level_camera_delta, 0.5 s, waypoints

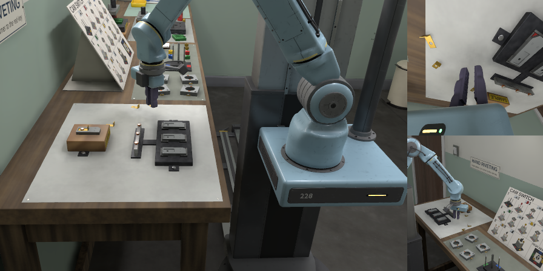R -120 459 1029, 1 100 0, 66 0 -75, 12. Camera 510, 2 48 88, 100 -5 0

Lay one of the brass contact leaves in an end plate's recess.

R454506561500448500500
